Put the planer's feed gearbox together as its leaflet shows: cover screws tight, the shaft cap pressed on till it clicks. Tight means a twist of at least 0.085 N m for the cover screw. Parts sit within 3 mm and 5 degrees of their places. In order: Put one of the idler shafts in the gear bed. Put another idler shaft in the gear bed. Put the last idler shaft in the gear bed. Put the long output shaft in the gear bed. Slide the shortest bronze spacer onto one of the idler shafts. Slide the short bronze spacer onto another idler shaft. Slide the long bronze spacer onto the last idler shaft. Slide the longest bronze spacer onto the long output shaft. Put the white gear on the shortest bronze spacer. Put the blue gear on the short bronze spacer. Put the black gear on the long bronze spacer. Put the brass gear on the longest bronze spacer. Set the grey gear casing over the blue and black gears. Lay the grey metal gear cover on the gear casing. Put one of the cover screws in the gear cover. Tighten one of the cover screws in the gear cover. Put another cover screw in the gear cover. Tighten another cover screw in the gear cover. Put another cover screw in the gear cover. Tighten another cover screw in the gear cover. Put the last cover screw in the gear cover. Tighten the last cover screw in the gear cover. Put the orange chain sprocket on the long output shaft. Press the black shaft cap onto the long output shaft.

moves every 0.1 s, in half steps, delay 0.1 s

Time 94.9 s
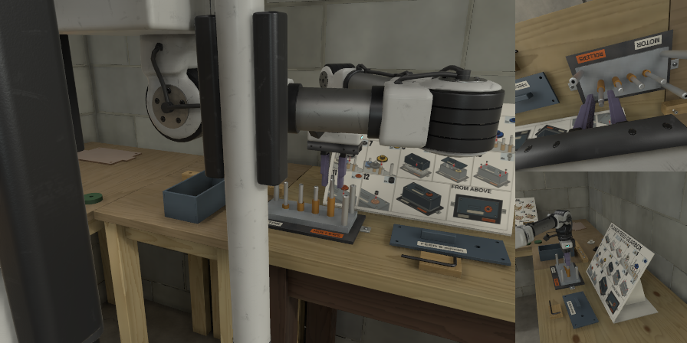C518 R543577460501600500409501542024e562524371

R485458523
R470478541
R453498561e519490578
R443510575e516492602
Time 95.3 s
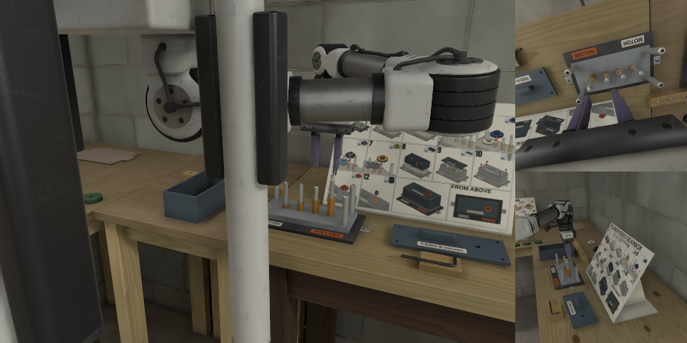C518 R538569466501600500409500542037e564519378

R438516581e512496609
R438518581e505500610
R439518583e498500610
R436520583
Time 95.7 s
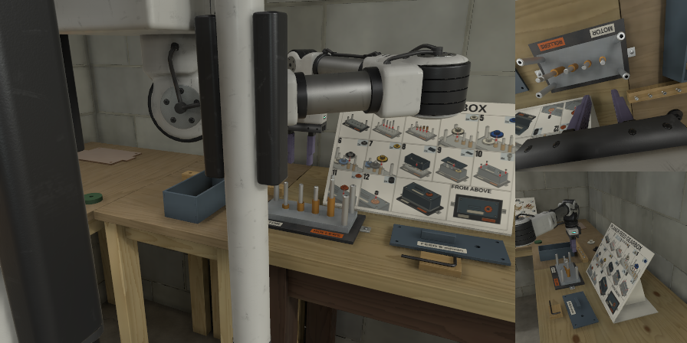C518 R525572484501600500409501542037e566518401

R436520583
R436520583
R437518584e470506603
R439518583e465504596
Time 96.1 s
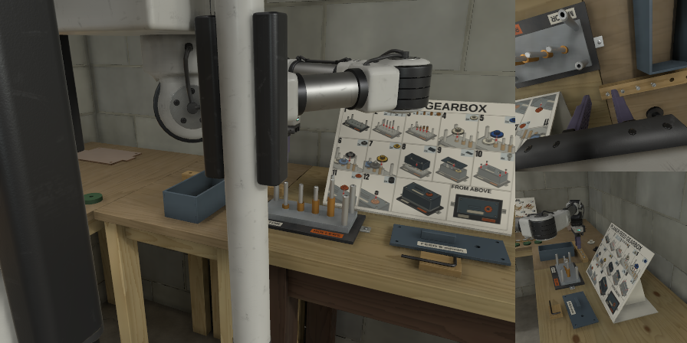C518 R511577502500600500409500542037e563520425

R438518581e459504594
R436520583e454510590
R437520584e445512591
R437518584e443514582
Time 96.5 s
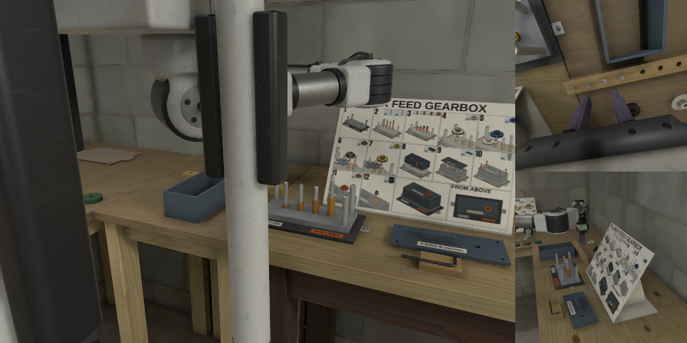C518 R498581520500600500409500542037e554521446

R439518583e437510580
R439520583e430508577
R437518584
R437518584
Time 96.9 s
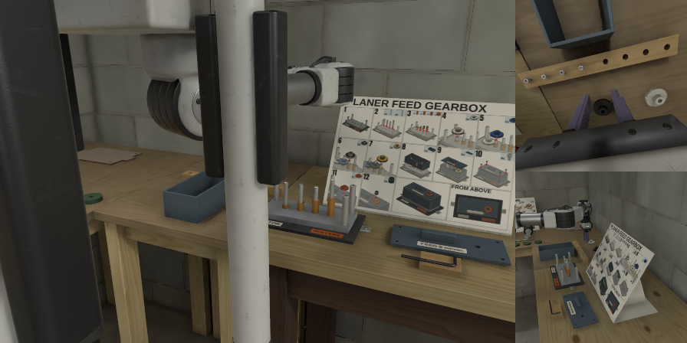C518 R484585538500600500409500542037e540523464

R439518583
R440518585e409510558
R443516578e408502551
R450514568
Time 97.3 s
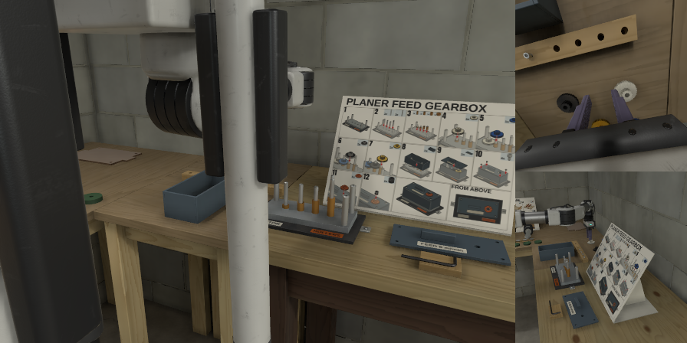C518 R470589556500600499409500542037e521526478

R466510549
R482506530
R493502515
R497500507
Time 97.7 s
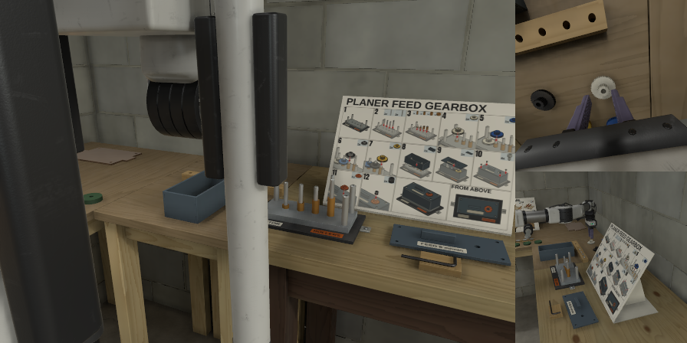C518 R464591565500600499409500543037e506527485

hold
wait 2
R500506500
R498516501
R498530501
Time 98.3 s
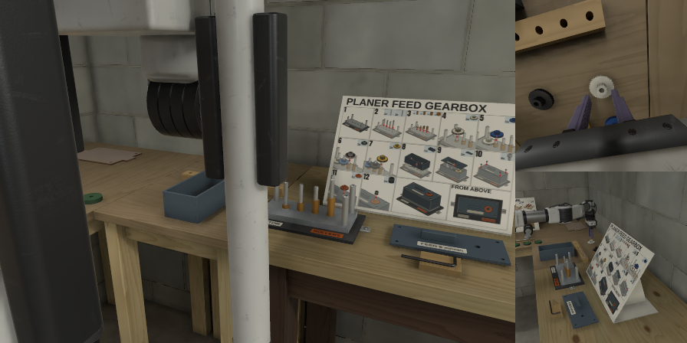C518 R463591566500600500409500542037e505528485

R497536500
R497532500
R498522501502500499500
hold
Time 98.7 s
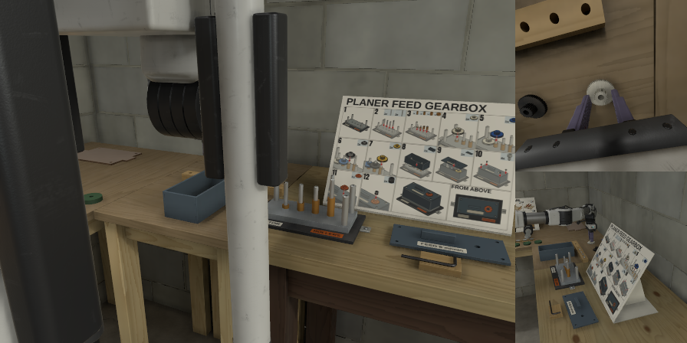C518 R463598566500600500409500542037e504532486

hold
hold
R500500500500500500463
hold
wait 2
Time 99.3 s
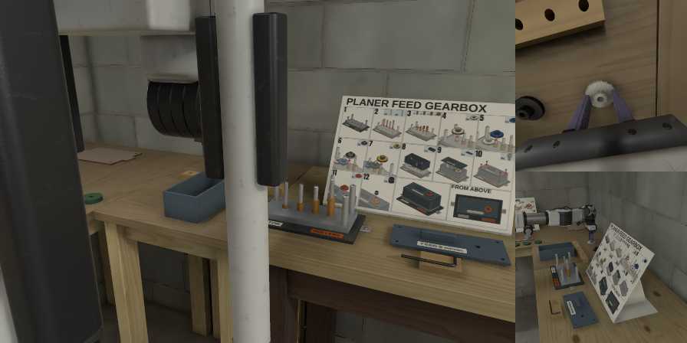C518 R463599566500600501409500542037e504532486

hold
hold
hold
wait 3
R502488496
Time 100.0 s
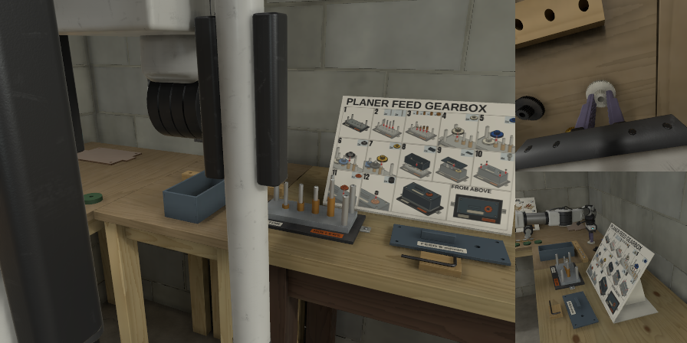C518 R463599566500600501409500542019e504532486

R506476491500502500500
R519464474500506500500e539478489
R529458455498510501500e564474476
R542460438498514501500e584474462
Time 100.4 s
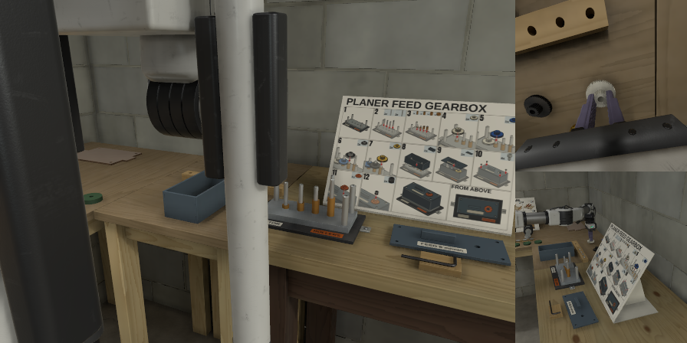C518 R464595563501600501410500544019e509530484

R549466428498516501500e589482453
R552470421498516501500
R552474421498516501500
R552478421498518501500e575484444
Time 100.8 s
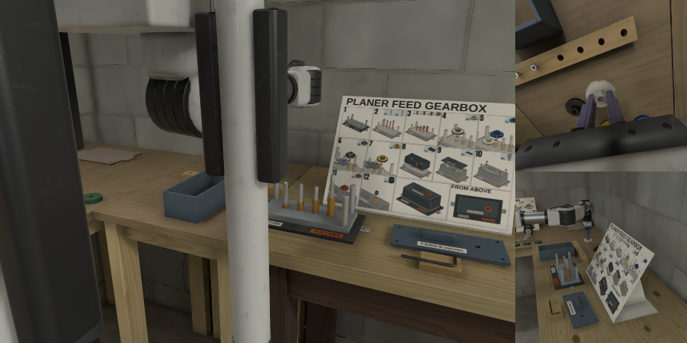C518 R474587549500600501416500554019e527525475

R552478421497518500500e570484440
R553480420497518500500
R552482421498518501500e562488431
R552482421498518501500e558488429
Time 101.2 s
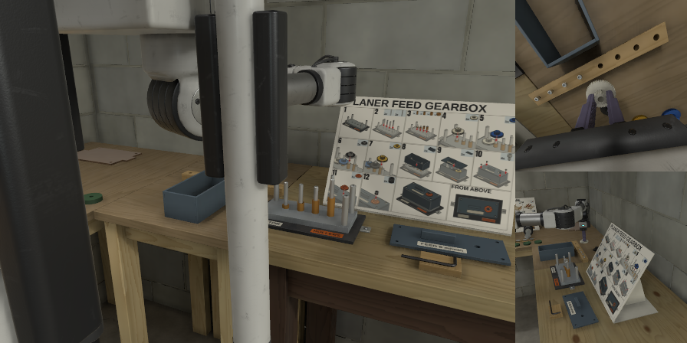C518 R486582532501600501423500564019e543523461

R553482420498516501500e554488424
R555482422498516501500e552492418
R555484422497518500500e547494417
R553482423497518500500e539488418
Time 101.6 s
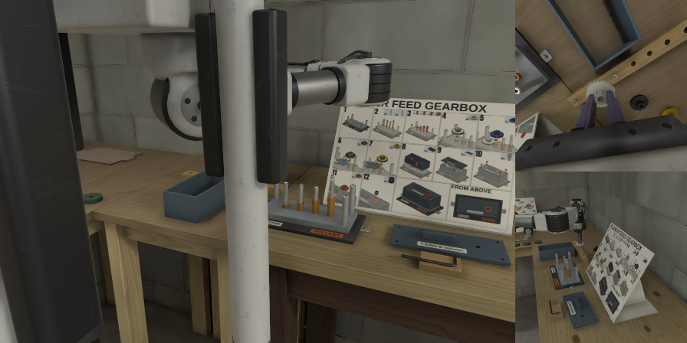C518 R497578515500600501432499573019e555521444

R552484421498518501500e538492409
R552484421498518501500e535494404
R553484423500518500500e527494404
R553488423500516500500e521494402
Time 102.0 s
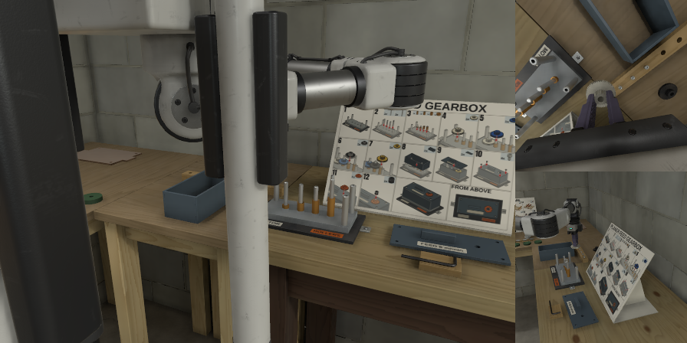C518 R509575498500600501442499582019e563519425

R553488423498516501500
R549492428497516500500
R543496437499514498500
R531502453500510500500
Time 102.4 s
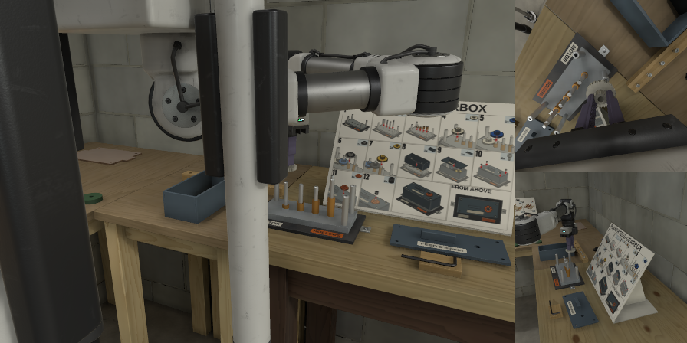C518 R520572481500600501453499588019e566518404

R517506473498506501500
R507506490
hold
hold
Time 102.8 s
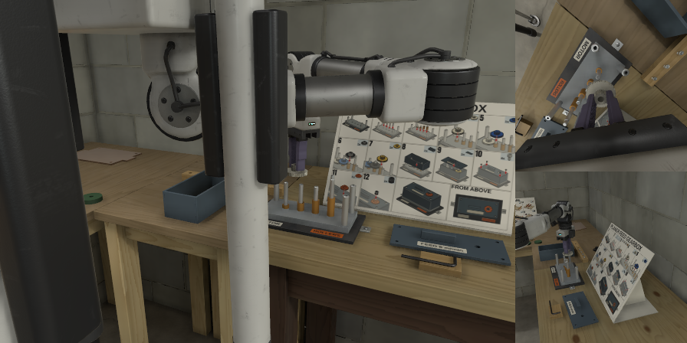C518 R524573474500600500458500591019e566519394

R500500500
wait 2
R493502497
R485504493
R475508489
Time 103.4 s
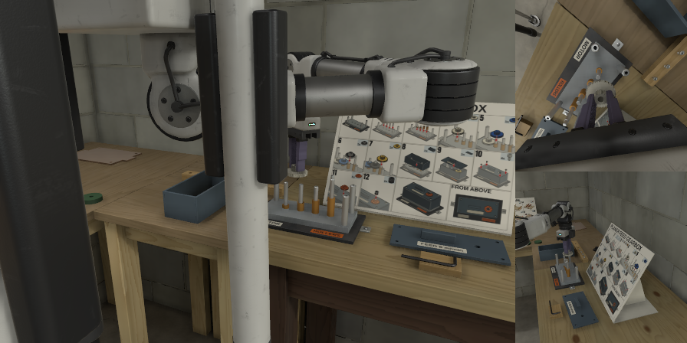C518 R524573474500600500458500591019e566519394

R469512488
R477516492e501502504
R489518495e500502503
R499516498
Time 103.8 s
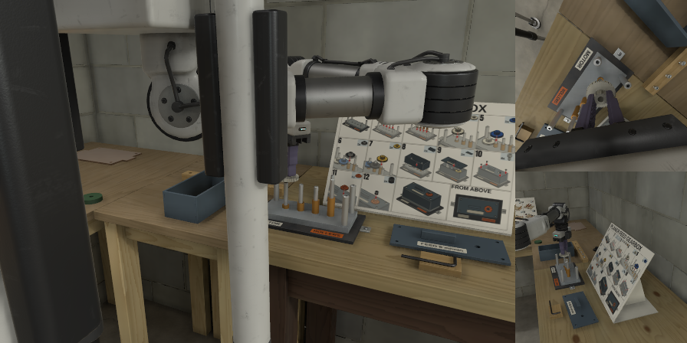C518 R519576472500600500457500590019e566520395

R500512500
hold
hold
hold
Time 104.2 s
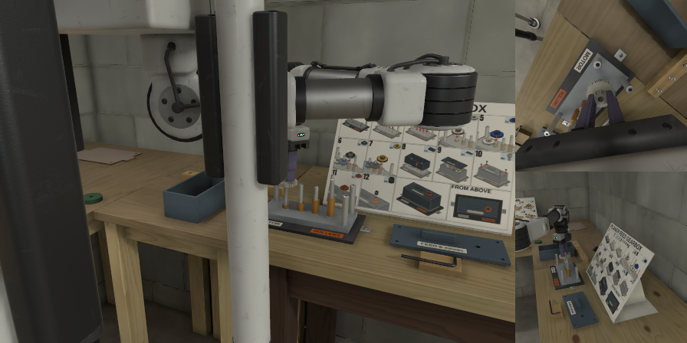C518 R518578472500600500458500591019e567521395

R500512500
R500524500
R500534500
R500542500
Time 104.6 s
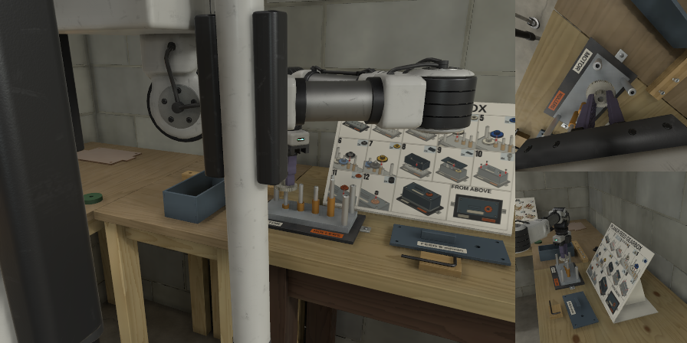C518 R518582472500600500458500591019e567523395

R500544500
R500538500
R500528500
R500516500e500504500
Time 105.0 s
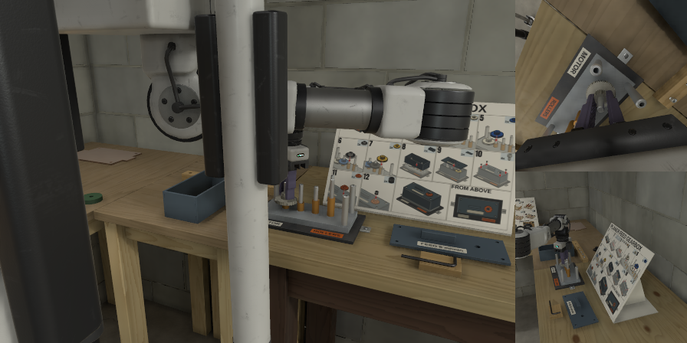C518 R518591472500600500458500591019e566528395

Re500496500
R500502500
hold
hold
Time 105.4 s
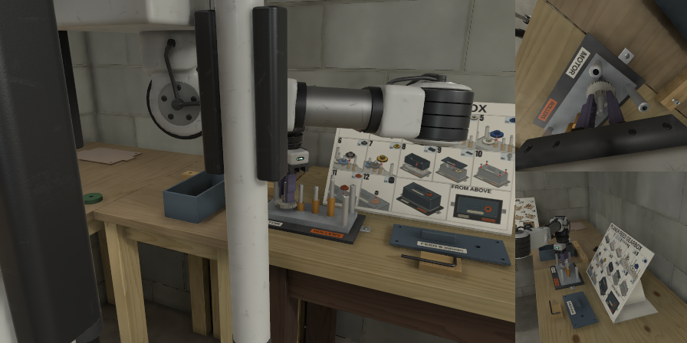C518 R518592472500600500458500591019e566528395

R500500500
hold
hold
hold
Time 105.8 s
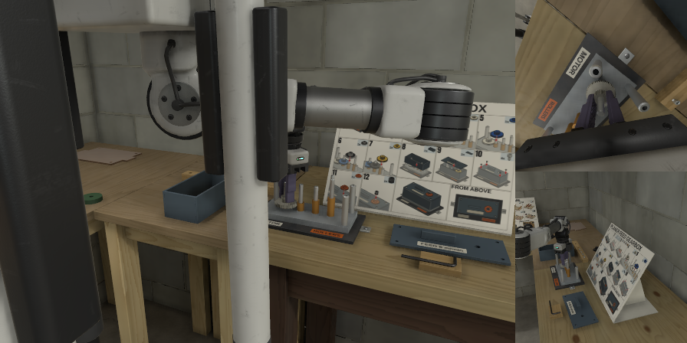C518 R518592472500600500458500591019e566528395

R500500500500500500514
R500500500500500500509
hold
hold
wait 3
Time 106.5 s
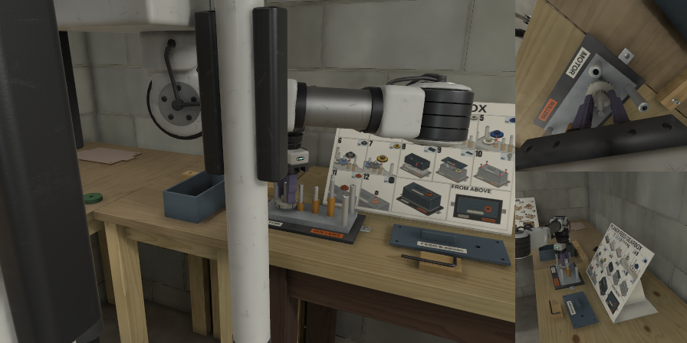C518 R518592472500600500458500591028e566528395

hold
R500490500
R500476500
R500454500
R500440500500500500508
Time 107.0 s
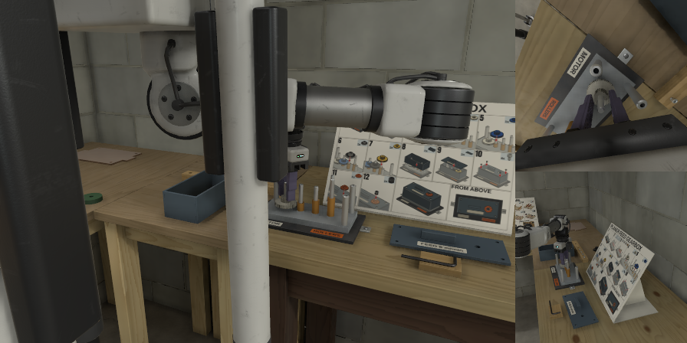C518 R518589472500600500458500591028e566527395

R497438510
R494444522500498500500
R488446545500496500500e500466552
R483444566500494500500e494460578
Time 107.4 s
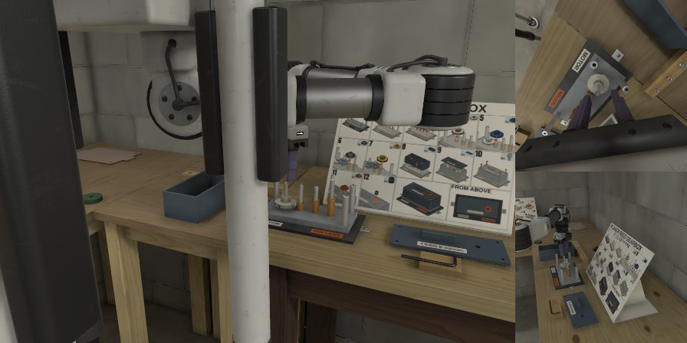C518 R518576474500600501457500590036e567521398

R480444578500492500500
R476446583500490500500
R477448585500490500500
R477450585500492500500
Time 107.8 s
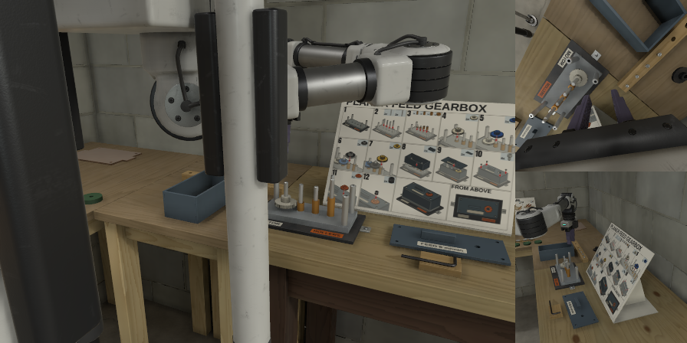C518 R513564490500600500452500588036e565514416

R477450585502492499500
R476450586502490499500e467466578
R476450586502490499500
R477450585502492499500
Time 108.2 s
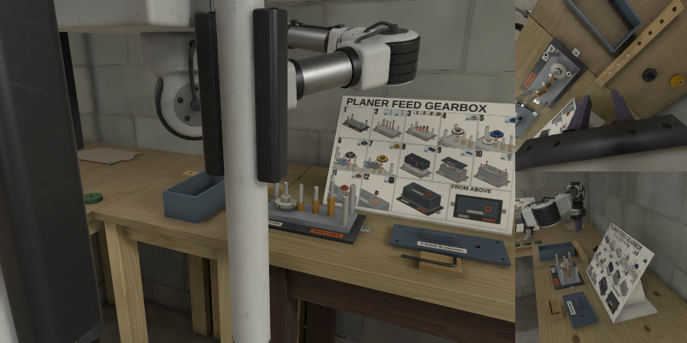C518 R508553509500600500446500584036e559508434

R477450585500492500500
R476448586500492500500
R476448586502490499500e441470569
R477450585502490499500e436468565
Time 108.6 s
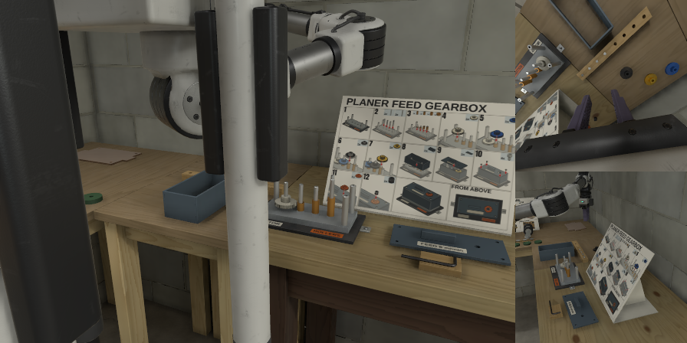C518 R503542527500600499441500581036e548502451

R477450585502492499500
R478450587502492499500
R477450588503490498500
R478450587503490498500
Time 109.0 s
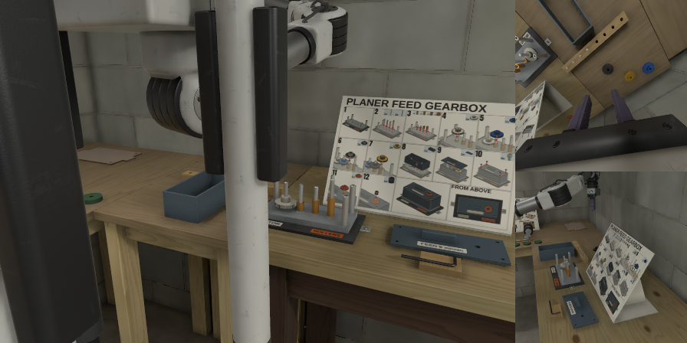C518 R498531546500600499435500576036e533496466

R479452581502492499500
R482458572502494499500
R489470550
R495482531503498498500
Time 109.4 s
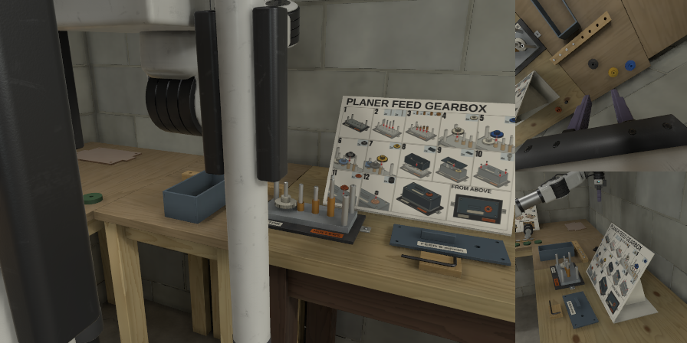C518 R493521562499600499430500572036e509492479

R500492514
hold
hold
hold
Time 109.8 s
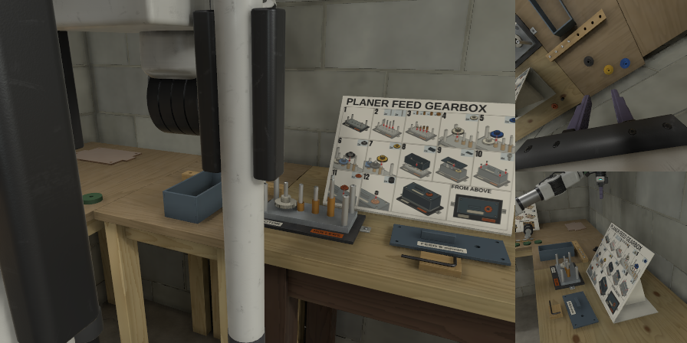C518 R492518566500600501430499571036e500491481

B501502500
B505509500
B510518500
B515526500
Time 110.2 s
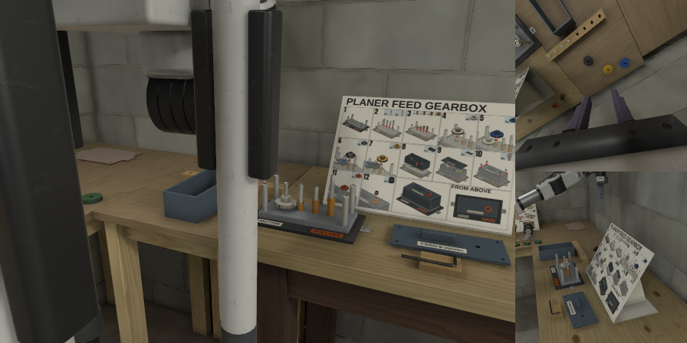C518 R491518567500600501430499571036e499491483

B519532500
B521535500
B521536500
B519533500
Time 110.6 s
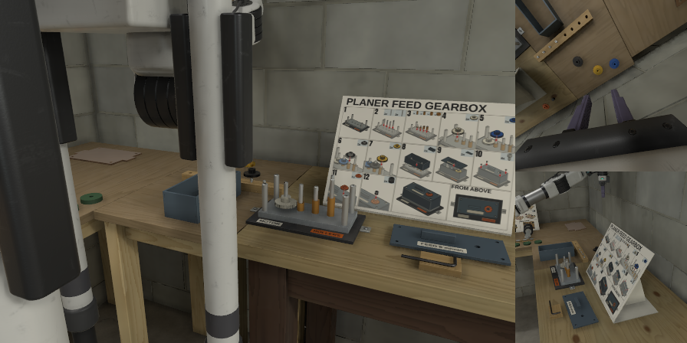C518 R483518580500600501430499571036e491491495

B516527500
B511519500
B506511500
hold
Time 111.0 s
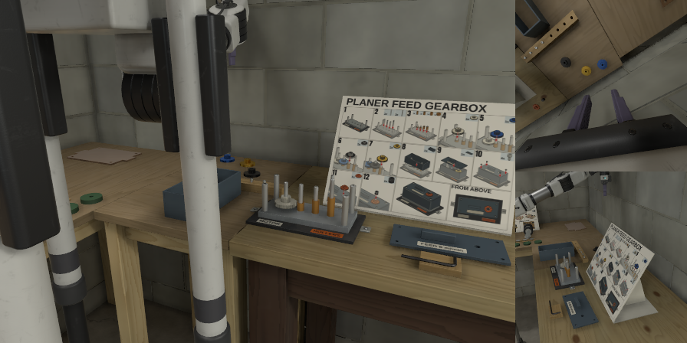C518 R474519592500600501430500571036e482491507

hold
hold
hold
hold
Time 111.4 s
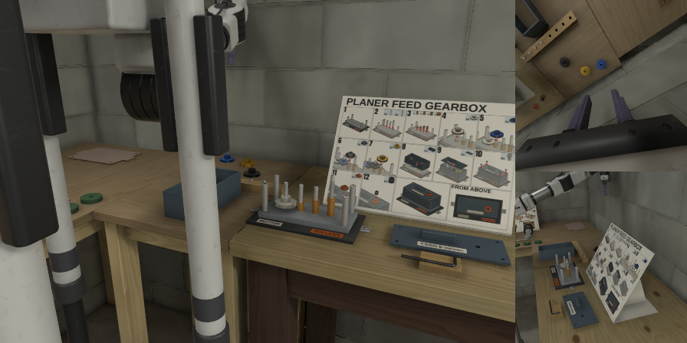C518 R474518592500600501430499571036e482491507

hold
hold
R500512500
R500530500
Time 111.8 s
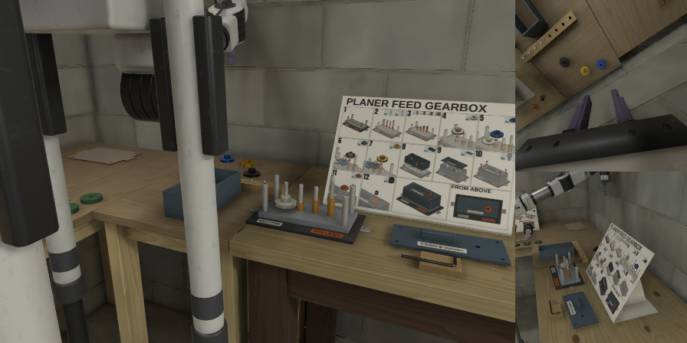C518 R474518592500600501430499571036e482491507

R500556500
R498578501
R498598501
R499606498e542550497
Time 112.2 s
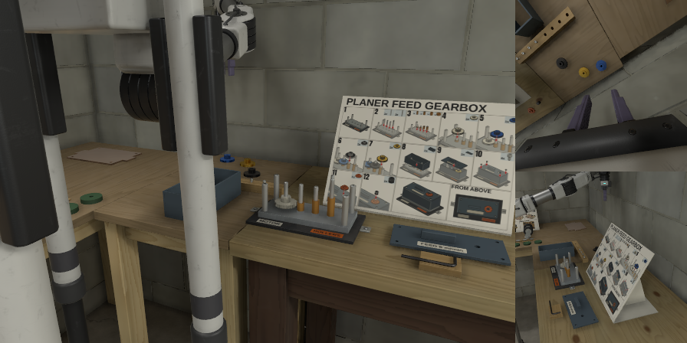C518 R474530592500600501430500571036e490497507

R499608498498498501500e535548494
R499608498e527554500
R498608501e522554499
R498610501e516554498
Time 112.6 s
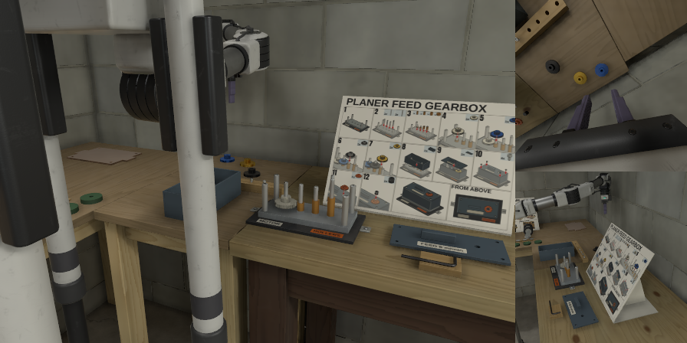C518 R473553592500600500429500571036e497509506

R498606501e510552500
R497606500e507556500
R499598498e506548498
R499588498
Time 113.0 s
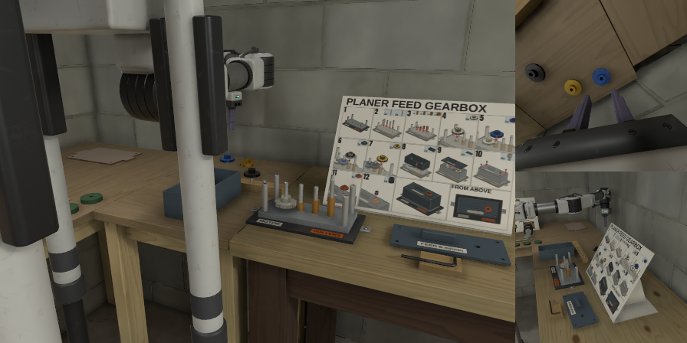C518 R473576593500600500429500571036e500520506

R500562500
R498536501
R500516500
R500506500
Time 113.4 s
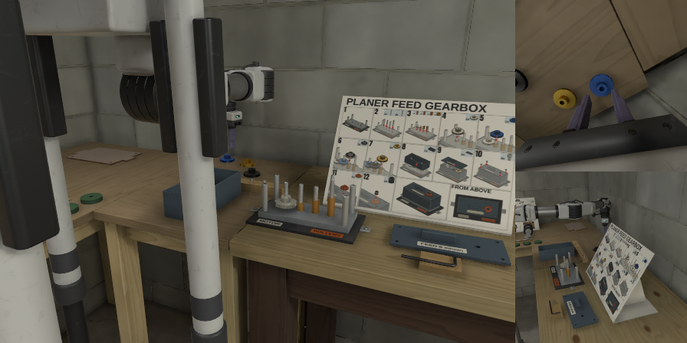C518 R473590593500600500429500571036e499528506

hold
hold
hold
R500506500
R497516500
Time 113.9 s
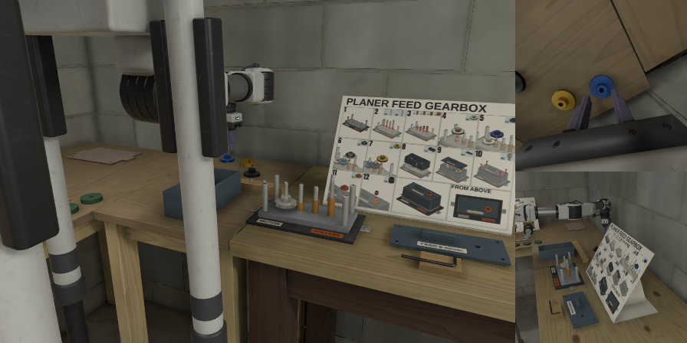C518 R473591593500600500429500571036e499528506

R497530500
R497538500
R497532500
R498522501
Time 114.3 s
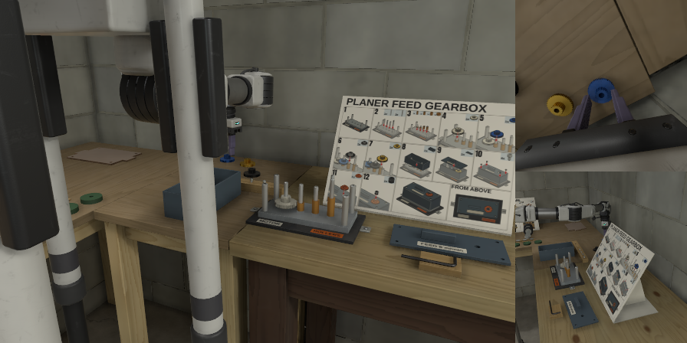C518 R472597592500600500429500571036e499531506

hold
hold
hold
R500500500500498500464
hold
